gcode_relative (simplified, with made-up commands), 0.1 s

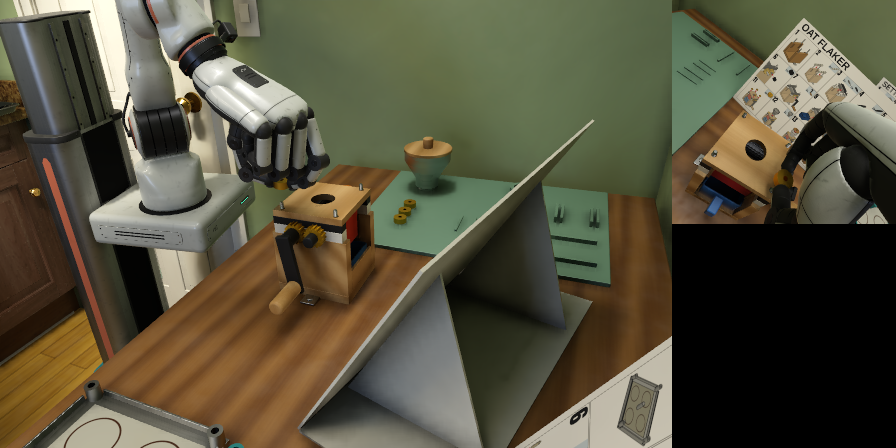R 491 -347 172, 1 1 -100, 99 -15 0, 8, tips 24 45 154, 25 85 157, 9 64 89, -14 60 80, -31 60 72. Base. Camera 763 -973 463, -26 85 -46, 96 27 -6

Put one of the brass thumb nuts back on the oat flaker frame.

G91 G1 X-0.1 Y-1.1 Z-0.6 A0.0 B0.0 C0.0 S0.0
